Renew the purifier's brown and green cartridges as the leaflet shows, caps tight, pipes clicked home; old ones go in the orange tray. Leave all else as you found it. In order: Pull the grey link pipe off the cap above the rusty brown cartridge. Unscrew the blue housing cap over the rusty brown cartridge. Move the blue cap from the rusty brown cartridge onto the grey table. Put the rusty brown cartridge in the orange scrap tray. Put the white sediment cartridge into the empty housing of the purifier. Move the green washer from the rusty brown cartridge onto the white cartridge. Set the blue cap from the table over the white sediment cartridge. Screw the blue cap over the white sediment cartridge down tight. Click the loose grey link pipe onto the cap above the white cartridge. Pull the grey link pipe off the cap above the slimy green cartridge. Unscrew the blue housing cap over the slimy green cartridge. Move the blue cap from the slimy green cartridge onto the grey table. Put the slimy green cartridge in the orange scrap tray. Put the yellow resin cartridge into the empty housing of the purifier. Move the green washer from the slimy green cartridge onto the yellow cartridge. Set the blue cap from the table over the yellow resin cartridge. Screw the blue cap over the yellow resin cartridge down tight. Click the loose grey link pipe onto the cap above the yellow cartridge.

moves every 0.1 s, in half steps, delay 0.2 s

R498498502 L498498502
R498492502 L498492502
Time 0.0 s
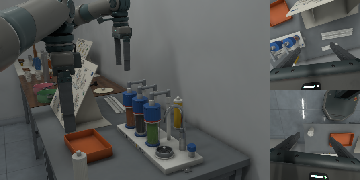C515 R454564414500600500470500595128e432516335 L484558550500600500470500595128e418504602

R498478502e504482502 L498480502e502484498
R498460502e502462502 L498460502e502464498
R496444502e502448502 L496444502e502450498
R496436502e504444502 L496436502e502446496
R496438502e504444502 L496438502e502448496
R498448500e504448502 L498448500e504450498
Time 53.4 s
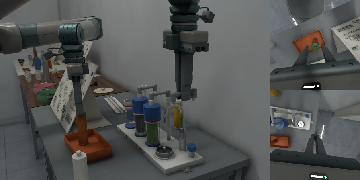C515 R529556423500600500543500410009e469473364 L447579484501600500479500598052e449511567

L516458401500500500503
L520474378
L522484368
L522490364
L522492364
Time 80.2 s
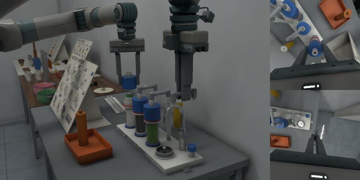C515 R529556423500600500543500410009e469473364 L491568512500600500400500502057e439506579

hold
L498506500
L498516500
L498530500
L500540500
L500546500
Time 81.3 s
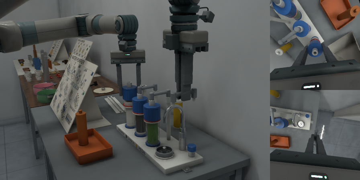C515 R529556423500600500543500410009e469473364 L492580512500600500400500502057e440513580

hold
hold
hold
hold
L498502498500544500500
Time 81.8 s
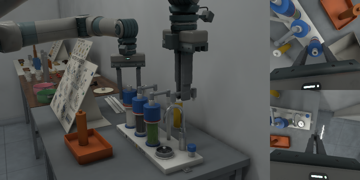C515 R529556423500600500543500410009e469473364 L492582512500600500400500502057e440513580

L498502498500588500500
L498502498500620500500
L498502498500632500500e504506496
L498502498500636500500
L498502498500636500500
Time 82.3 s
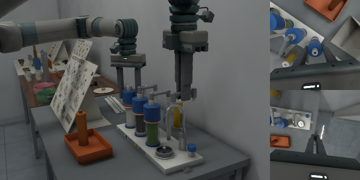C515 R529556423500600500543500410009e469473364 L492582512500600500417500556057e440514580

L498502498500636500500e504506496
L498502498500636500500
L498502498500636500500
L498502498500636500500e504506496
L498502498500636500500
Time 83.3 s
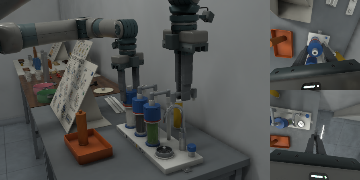C515 R529556423500600500543500410009e469473364 L492582512500600500584500554057e440515580

L498502498500636500500
L498502498500636500500
L498502498500636500500e506504494
L498502498500638500500
L498502498500638500500
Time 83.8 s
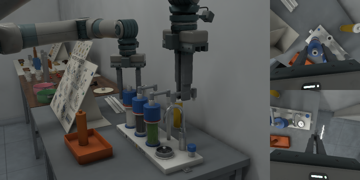C515 R529556423500600500543500410009e469473364 L492582512500600500592500460057e440516580

L498502498500636500500e506504494
L498502498500636500500
L498502498500636500500
L498502498500636500500
L498502498500630500510e504502496
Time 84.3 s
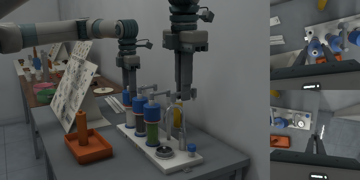C515 R529556423500600500543500410009e469473364 L492582512500600500517500401057e440516580

L498502498500592500508
L498502498500550500500
hold
L498498500500498500500
L498498500500458500500
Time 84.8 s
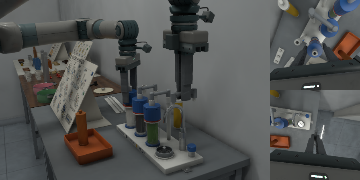C515 R529556423500600500543500410009e469473364 L492583512500600500458500409065e440517580

L498498500500414500500
L498498500500384500500
L498498500500370500500e500498500
L498498500500366500500
L498498500500366500500
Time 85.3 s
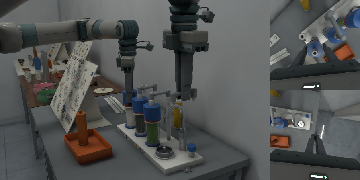C515 R529556423500600500543500410009e469473364 L492583512499600500515500401065e440517580

L498498498500366500500
L498498498502366500500e504500496
L498498498502364500500
L498496498500364500500
L498498500500366500500e500496500
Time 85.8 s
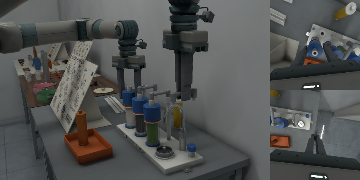C515 R529556423500600500543500410009e469473364 L492583512500600500591500457065e440516580

L498498500500366500500
L498498500500366500500
L498498498500364500500
L498498498500364500500e502498498
L498498500500366500500
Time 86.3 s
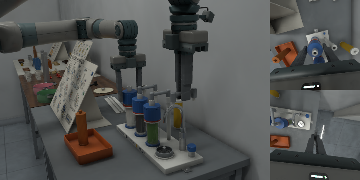C515 R529556423500600500543500410009e469473364 L492583512500600500585500552065e440516580

L498498500500366500500
L498498500500366500500e502498498
L498498500500366500500
L498498498500364500500
L498498498500364500500e502496498
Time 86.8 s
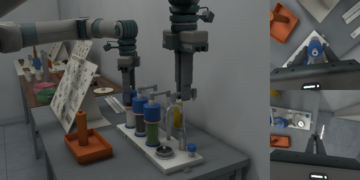C515 R529556423500600500543500410009e469473364 L492583512501600500504500600065e440515580

L498498498500364500500
L498498500500366500500
L498498500500366500500
L498498500500366500500e502498498
L498498500500372500500
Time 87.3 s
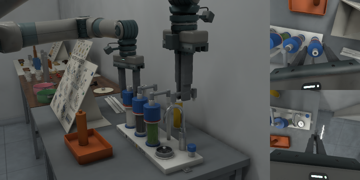C515 R529556423500600500543500410009e469473364 L492583512500600501419500558065e440515580

L498498500500408498500
hold
hold
L498498498500496500500
hold
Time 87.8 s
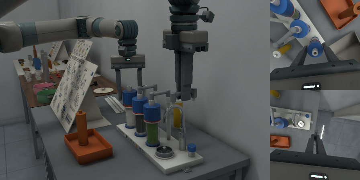C515 R529556423500600500543500410009e469473364 L492583512500600501400500503065e440514580

hold
L498498500500500500460
L498498500500500500460
L498498500500500500460
L498498500500500500490
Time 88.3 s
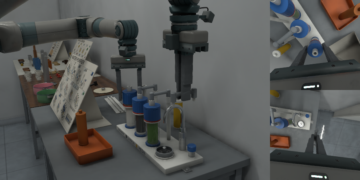C515 R529556423500600500543500410009e469473364 L492583512500600501400500502057e440514580

L498498500500524500490
L498498500500566500490
L498498500500604500500e502504498
L498498500500624500500
L500498500500632500500
L500498500500634500500e502502498
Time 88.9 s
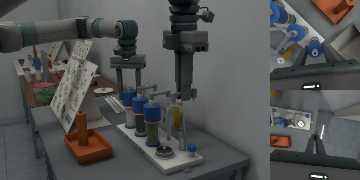C515 R529556423500600500543500410009e469473364 L491583512500600501408500540057e440514580

L500498500500636500500
L500498500500636500500
L500498500500634500500
L500498498500634500500e504502496
L500498498500634500500
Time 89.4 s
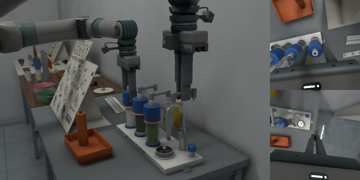C515 R529556423500600500543500410009e469473364 L491583512501600500483500598057e440515580

L500498498500636500500
L500498498500636500500
L500498498500636500500e504502496
L500498498500636500500
L500498498500636500500
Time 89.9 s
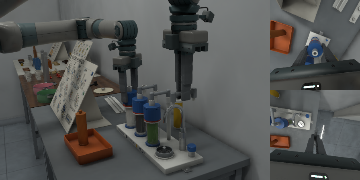C515 R529556424500600500543500410009e469473364 L491583513500600500572500569057e439516580

L500498498500634500500
L498498496500634500500e504502496
L498498496500634500500
L498498496500636500500
L498498496500636500500
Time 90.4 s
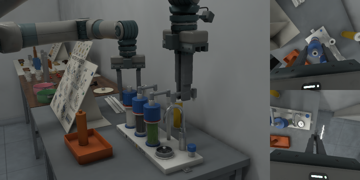C515 R529556423500600500543500410009e469473364 L492583513500600500598500478057e440516580

L498498498500636500500e504502496
L498498498500636500500
L498498498500636500500
L498498498500636500500
L498498498500634500500e502504498
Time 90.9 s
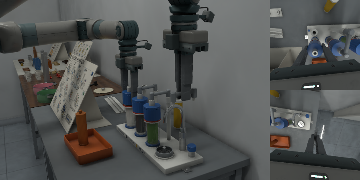C515 R529556423500600500543500410009e469472364 L492583512500600500535500406057e440517580

L498498498500610500510
L498498498500570500508
hold
hold
L498500500500478500500
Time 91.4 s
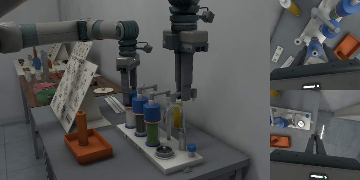C515 R529556423500600500543500410009e469473364 L492583512499600500459500409065e440517580

L498498500500434500500
L498498500500396500500e500498500
L498498500500374500500
L496498500500368500500
L496498500500366500500
